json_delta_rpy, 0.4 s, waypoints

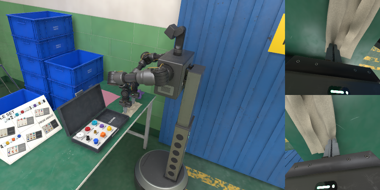R 447 -133 814, 1 0 -100, 100 3 1, 2. L 433 52 814, 0 0 -100, -100 -4 0, 3. Base. Camera -281 1333 1845, 34 -80 -50, -90 -44 8

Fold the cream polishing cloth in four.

{"right": {"position": {"x": 1.0, "y": 0.1, "z": -1.2}, "rotation": {"roll": -0.1, "pitch": 0.1, "yaw": 0.0}, "grip": 0.00}, "left": {"position": {"x": -4.3, "y": 1.2, "z": -6.1}, "rotation": {"roll": 0.0, "pitch": 0.5, "yaw": 0.0}, "grip": 0.04}}
